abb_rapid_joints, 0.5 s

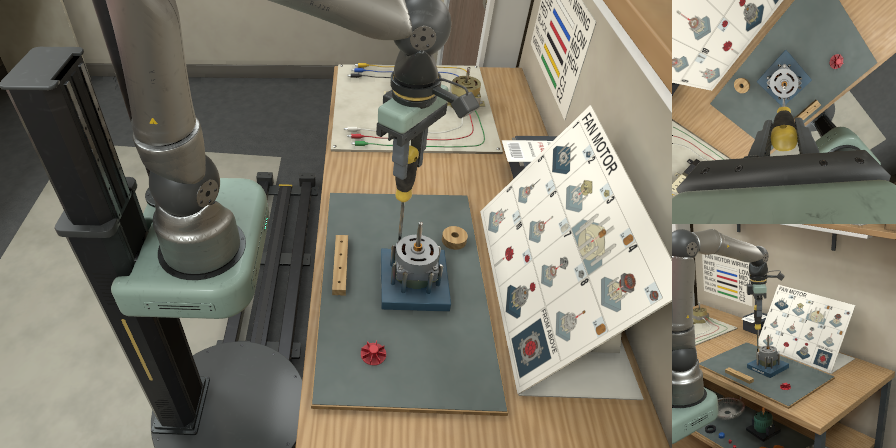R joints -58 -4 -58 113 -4 69 40, 413 -22 264, 0 0 -100, -63 -77 0, 31. Torso joints 470. Base. Camera 342 -717 802, -5 72 -69, 100 5 -2
MoveAbsJ [-57.7,-4.3,-58.2,113.3,-4.2,68.9,40.3], vmax, fine, tool0;
g_MoveTo 31.1;
Set_torso [470.1];
Set_base [0.0,0.0,0.0];

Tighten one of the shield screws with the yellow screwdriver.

MoveAbsJ [-66.5,-5.1,-65.9,113.0,-4.9,69.3,-21.5], vmax, fine, tool0;
g_MoveTo 21.7;
Set_torso [469.3];
Set_base [0.0,0.1,0.0];
